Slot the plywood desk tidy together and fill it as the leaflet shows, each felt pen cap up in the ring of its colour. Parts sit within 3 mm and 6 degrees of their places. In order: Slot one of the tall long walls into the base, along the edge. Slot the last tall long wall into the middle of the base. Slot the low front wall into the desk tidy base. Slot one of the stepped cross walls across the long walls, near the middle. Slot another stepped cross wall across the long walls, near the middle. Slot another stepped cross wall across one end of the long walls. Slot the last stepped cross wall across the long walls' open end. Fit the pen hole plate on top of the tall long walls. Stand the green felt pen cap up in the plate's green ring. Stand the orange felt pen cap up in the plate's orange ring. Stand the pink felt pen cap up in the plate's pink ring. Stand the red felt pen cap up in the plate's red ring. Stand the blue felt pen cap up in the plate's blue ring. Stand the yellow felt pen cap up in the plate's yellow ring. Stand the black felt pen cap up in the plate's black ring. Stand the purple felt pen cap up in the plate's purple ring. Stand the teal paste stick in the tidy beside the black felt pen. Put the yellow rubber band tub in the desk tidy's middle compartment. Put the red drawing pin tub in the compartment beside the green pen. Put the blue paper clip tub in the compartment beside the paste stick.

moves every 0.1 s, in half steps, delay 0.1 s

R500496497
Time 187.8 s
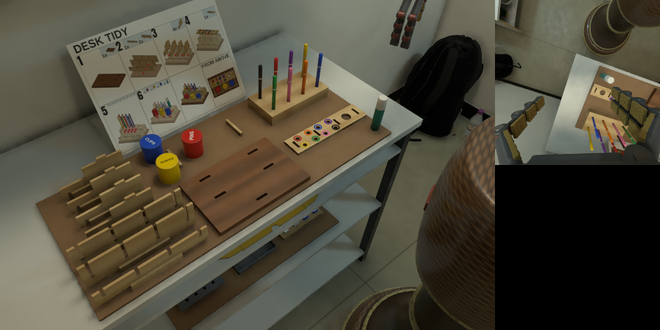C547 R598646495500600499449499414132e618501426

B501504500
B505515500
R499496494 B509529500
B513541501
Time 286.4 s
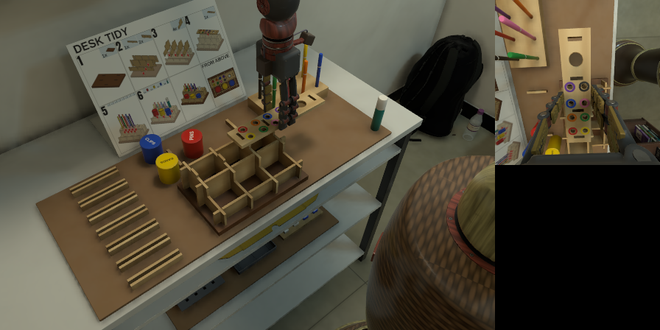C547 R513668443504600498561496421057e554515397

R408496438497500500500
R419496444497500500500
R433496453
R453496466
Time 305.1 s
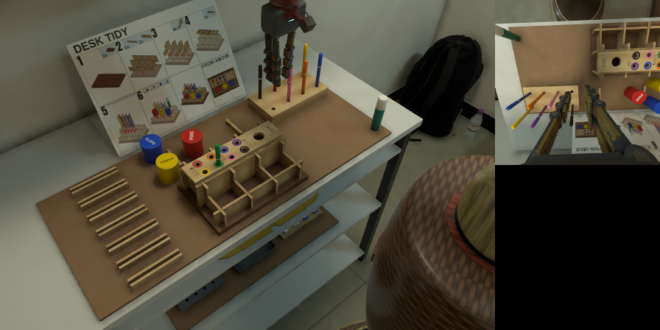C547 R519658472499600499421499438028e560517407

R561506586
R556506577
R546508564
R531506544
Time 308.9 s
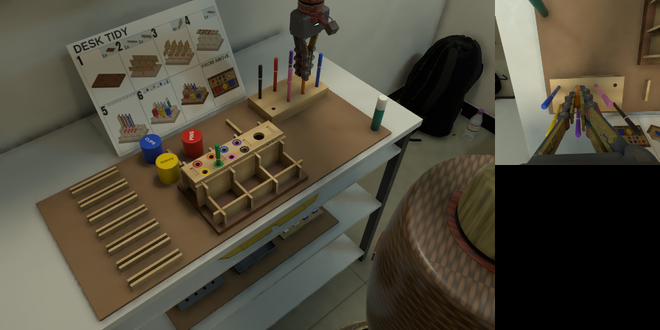C547 R536676498501600500421501438007e565535426

R499462494
R499436494
R500420487
R497422466
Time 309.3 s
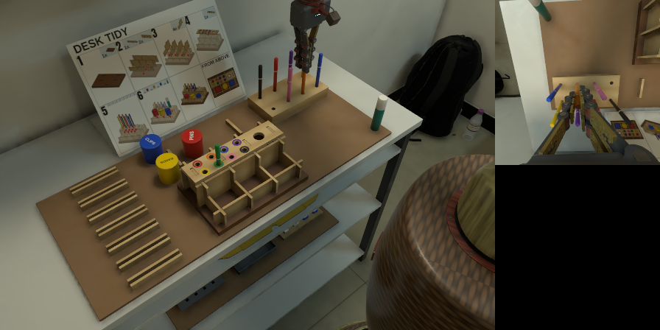C547 R536667497501600500421501438007e566530424

R493440442
R485456418
R475464404
R462466402
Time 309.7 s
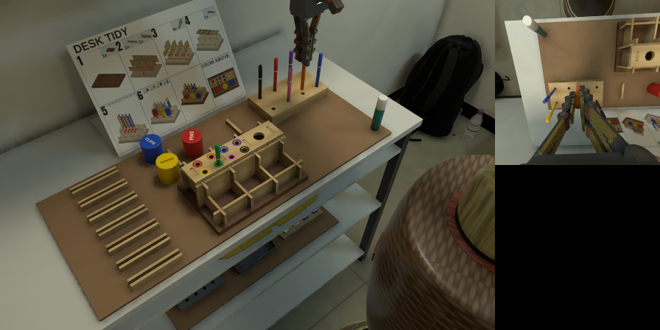C547 R533655484501600500421501438007e567518413

R453466405
R446466412
R437468415
R429470419
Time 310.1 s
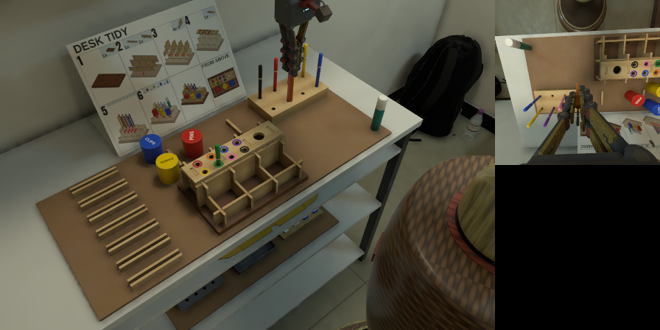C547 R523649464501600500421501438007e564510400

R425474421499498502500
R421482426
R419490426
R417494427
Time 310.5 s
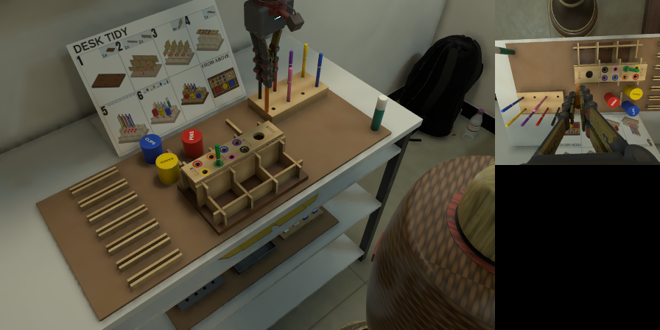C547 R507645448501600500422501438007e559506390

R417496427
R419496426
R421496426
R433496433
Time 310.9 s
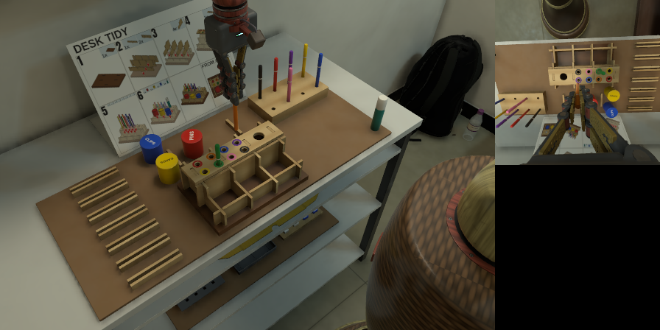C547 R489645432501600500422501438007e551506383

R447498441
R464498458
R479496475
R492496491
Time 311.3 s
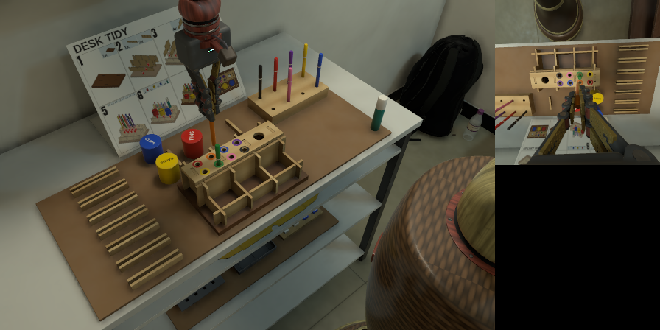C547 R478645421501600500422501438007e546507378

hold
R503498500
hold
hold
hold
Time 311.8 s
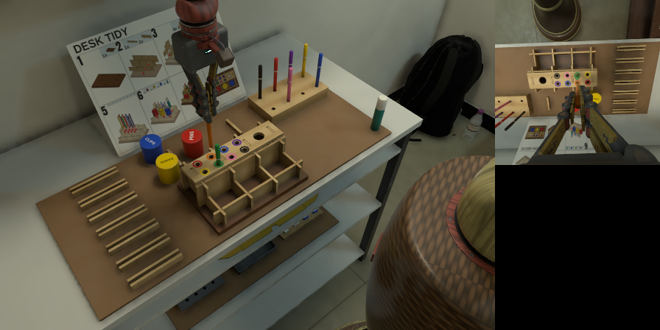C547 R478645420501600500422500438007e545507377

hold
hold
R505496504
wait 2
R504498501
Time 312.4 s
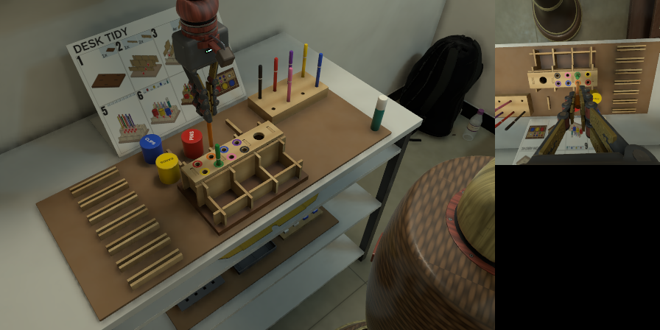C547 R478644421501600500422500438007e545507378

hold
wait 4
R497518503
R492540506
R495542506498502499500
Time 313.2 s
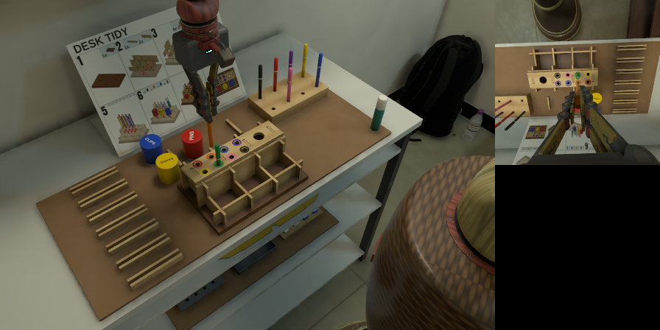C547 R478646421501600500422500438007e544508378

R500528503
R503514500
R504506498
R503504500
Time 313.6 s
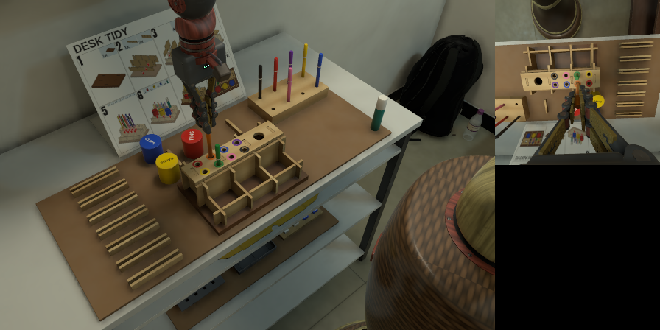C547 R477654422502600499421501438007e540512381

R503508500
R503506500
hold
hold
